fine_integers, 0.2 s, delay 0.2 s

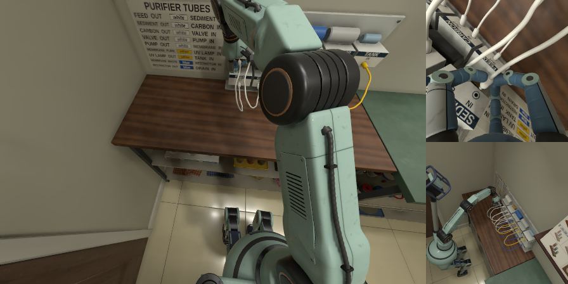R 642 172 181, 31 -23 -92, -16 95 -29, 8, tips 0 -25 131, 4 -1 132, -6 0 132. Base. Head 6 60. Camera 45 217 565, 49 5 -87, 10 -100 0
64217,17152,18146,-2867,28098,-3796,767,0,-2522,13100,413,-120,13191,-598,-29,13221,0,0,0,982,10518

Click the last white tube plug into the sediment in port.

64904,17306,18892,-2883,28074,-3915,1458,0,-1883,12798,-1194,-717,11690,1200,-623,11719,-8,-3,1,975,10502
